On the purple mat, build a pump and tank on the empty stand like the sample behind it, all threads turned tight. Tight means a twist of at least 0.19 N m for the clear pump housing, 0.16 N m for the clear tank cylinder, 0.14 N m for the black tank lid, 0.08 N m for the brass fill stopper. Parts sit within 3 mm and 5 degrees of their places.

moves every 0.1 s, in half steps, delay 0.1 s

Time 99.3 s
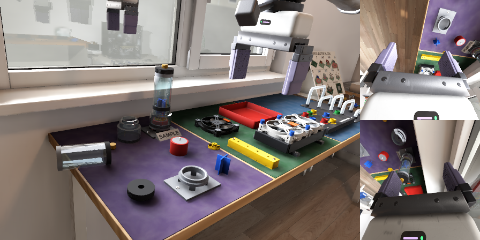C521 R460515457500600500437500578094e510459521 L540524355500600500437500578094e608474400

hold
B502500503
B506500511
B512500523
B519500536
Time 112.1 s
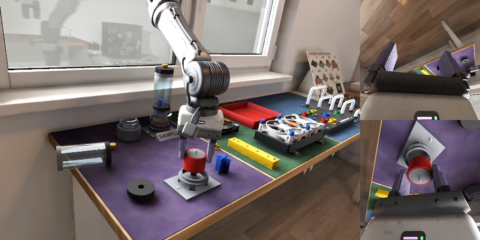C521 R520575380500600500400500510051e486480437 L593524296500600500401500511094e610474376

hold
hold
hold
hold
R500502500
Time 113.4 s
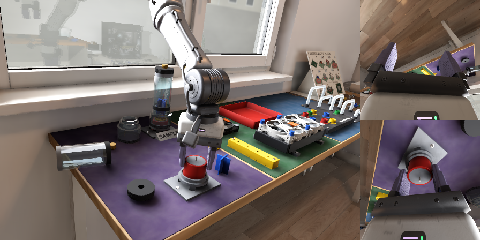C521 R520579380500600500401500510051e489481434 L593524296500600500401500511094e610474376

R500508500
R500508500
R500508500
R500508500
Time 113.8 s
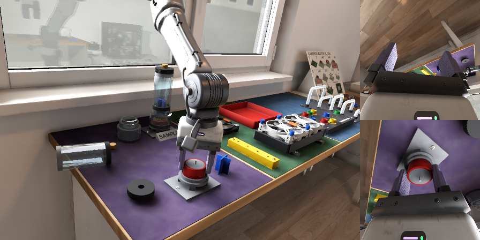C521 R520581380500600500401500510051e490481433 L593524296500600500401500511094e610474376

R500510500
R500510500
R500508500
R500504500
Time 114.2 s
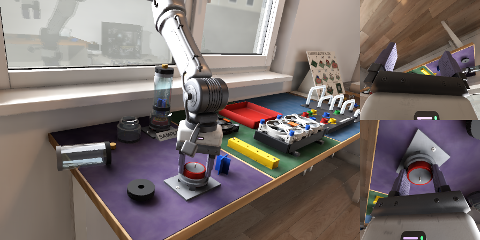C521 R520584380500600500400500510051e491481432 L593524296500600500401500511094e610474376

hold
hold
R500498500
hold
hold
hold
R500500500500500500514
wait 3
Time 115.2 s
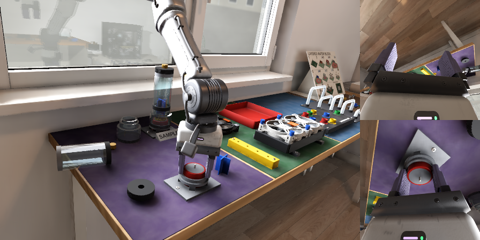C521 R520584380500600500401500510055e491481432 L593524296500600500401500511094e610474376

hold
hold
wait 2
R503466510500504500494
R509436525502512499500
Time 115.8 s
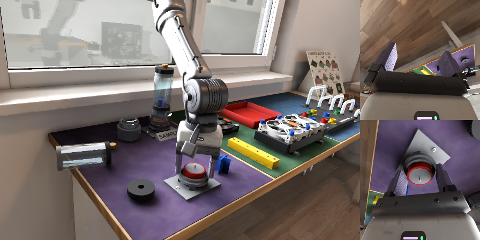C521 R520583380500600500401500510065e490481434 L593524296500600500401500511094e610474376

R522444565502528499500
R537472598500542500500
R547490620500550500500
R548496622500552500500
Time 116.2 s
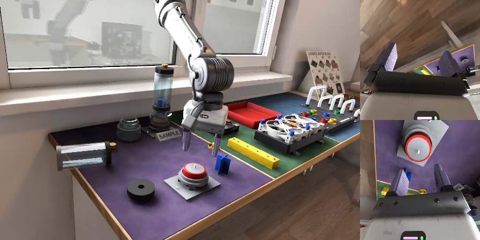C521 R526573395500600500405500532059e493478454 L593524296500600500401500511094e610474376

R545496618500552500500
R544498616500552500500e556464590
R543508611501548502500e557464573
R538520600501542502500
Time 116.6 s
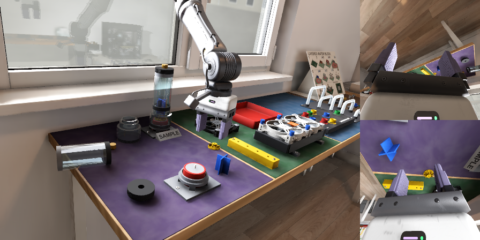C521 R535573419501600500424500565059e505471472 L593524296500600500401500511094e610473376

R526534563500528500500
R512540530500514500500
R501528504
hold
